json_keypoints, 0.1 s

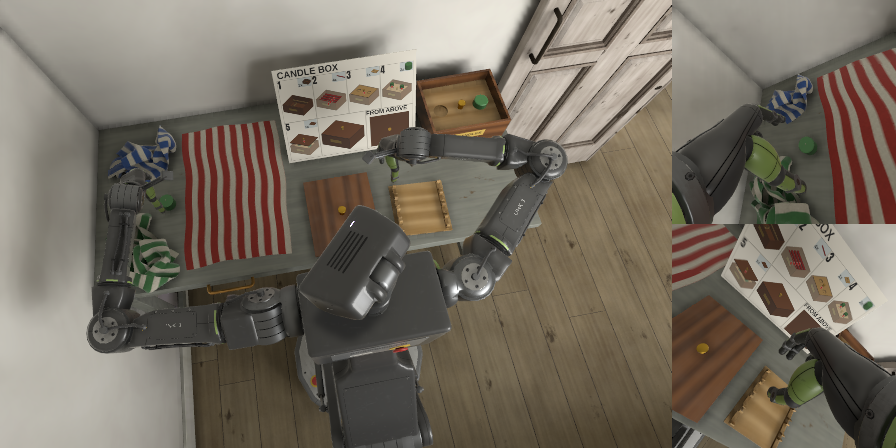R 402 -142 1011, -20 -2 -98, 97 10 -20, 55, tips 15 12 124, 24 82 126, 6 82 125, -10 40 66, -22 39 60. L 470 516 973, 4 -5 -100, -93 -36 -2, 96, tips 15 12 123, 23 -102 126, 6 -106 125, -10 -40 67, -22 -39 59. Base. Camera -136 88 2052, 36 -5 -93, -18 -98 -2
{"right": {"points": [426.2, -139.5, 1128.9, 365.3, -145.7, 1019.1, 438.6, -138.1, 1003.8], "thumb": [15.4, 11.7, 124.2], "index": [24.2, 82.2, 125.7], "middle": [5.8, 81.7, 125.4], "ring": [-9.7, 40.0, 66.0], "little": [-21.6, 38.6, 59.6]}, "left": {"points": [465.1, 521.8, 1093.1, 416.4, 494.7, 972.0, 524.4, 537.0, 974.7], "thumb": [14.7, 11.9, 122.6], "index": [23.4, -101.7, 125.6], "middle": [6.2, -105.9, 125.4], "ring": [-10.0, -39.8, 66.7], "little": [-21.6, -38.9, 59.5]}, "base": [0.0, 0.0, 0.000]}

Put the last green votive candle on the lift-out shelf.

{"right": {"points": [425.9, -139.7, 1128.5, 365.0, -145.8, 1018.7, 438.3, -138.1, 1003.4], "index": [24.2, 81.6, 125.7], "middle": [5.8, 81.8, 125.4], "ring": [-9.8, 39.9, 65.7], "little": [-21.3, 38.5, 59.5]}, "left": {"points": [478.7, 510.2, 1085.6, 428.2, 488.4, 964.2, 537.6, 526.8, 967.2], "thumb": [14.8, 11.3, 123.2], "index": [23.8, -105.8, 123.8], "middle": [6.3, -105.9, 125.3], "ring": [-9.9, -39.7, 67.5], "little": [-21.3, -38.8, 59.4]}}
